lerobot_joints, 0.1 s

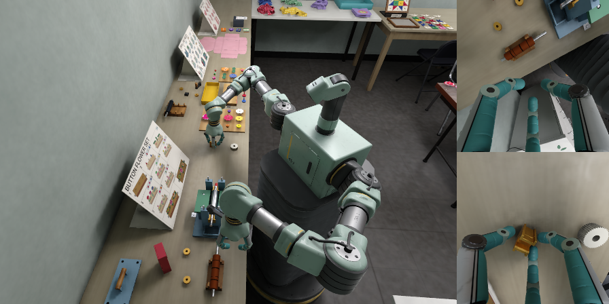R joints 89 105 -110 123 -127 87 58, 233 -519 28, 0 0 -100, -44 90 0, 35, tips 0 -41 146, 15 9 147, -15 9 147. L joints 112 34 -100 107 -105 106 -83, 459 142 235, 0 0 -100, -51 -86 0, 32, tips 0 24 146, 21 -12 146, -21 -12 147. Torso joints 338. Base. Camera 664 505 1056, -32 -64 -70, -89 45 0
{"right_j1.pos": 89.3, "right_j2.pos": 105.2, "right_j3.pos": -109.8, "right_j4.pos": 122.8, "right_j5.pos": -126.8, "right_j6.pos": 86.6, "right_j7.pos": 58.0, "right_grip.pos": 25, "right_thumb_x.pos": 0.0, "right_thumb_y.pos": -41.5, "right_thumb_z.pos": 146.3, "right_index_x.pos": 15.3, "right_index_y.pos": 8.9, "right_index_z.pos": 146.9, "right_middle_x.pos": -15.0, "right_middle_y.pos": 8.8, "right_middle_z.pos": 146.8, "left_j1.pos": 111.9, "left_j2.pos": 34.1, "left_j3.pos": -99.9, "left_j4.pos": 107.1, "left_j5.pos": -105.5, "left_j6.pos": 105.6, "left_j7.pos": -82.9, "left_grip.pos": 23, "left_thumb_x.pos": 0.0, "left_thumb_y.pos": 24.1, "left_thumb_z.pos": 146.1, "left_index_x.pos": 21.0, "left_index_y.pos": -12.0, "left_index_z.pos": 146.4, "left_middle_x.pos": -20.7, "left_middle_y.pos": -12.1, "left_middle_z.pos": 146.7, "t1.pos": 338.2, "forward.pos": 0.0, "left.pos": 0.0, "turn_left.pos": 0.0}

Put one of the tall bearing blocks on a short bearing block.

{"right_j1.pos": 89.3, "right_j2.pos": 105.1, "right_j3.pos": -109.9, "right_j4.pos": 122.7, "right_j5.pos": -126.8, "right_j6.pos": 86.4, "right_j7.pos": 58.2, "right_grip.pos": 18, "right_thumb_x.pos": 0.0, "right_thumb_y.pos": -37.5, "right_thumb_z.pos": 146.3, "right_index_x.pos": 10.9, "right_index_y.pos": 6.5, "right_index_z.pos": 146.9, "right_middle_x.pos": -10.5, "right_middle_y.pos": 6.3, "right_middle_z.pos": 146.8, "left_j1.pos": 111.9, "left_j2.pos": 34.1, "left_j3.pos": -99.9, "left_j4.pos": 107.1, "left_j5.pos": -105.5, "left_j6.pos": 105.5, "left_j7.pos": -82.9, "left_grip.pos": 23, "left_thumb_x.pos": 0.0, "left_thumb_y.pos": 24.7, "left_thumb_z.pos": 145.9, "left_index_x.pos": 21.1, "left_index_y.pos": -12.1, "left_index_z.pos": 146.4, "left_middle_x.pos": -20.0, "left_middle_y.pos": -11.5, "left_middle_z.pos": 146.3, "t1.pos": 338.2, "forward.pos": 0.0, "left.pos": 0.0, "turn_left.pos": 0.0}
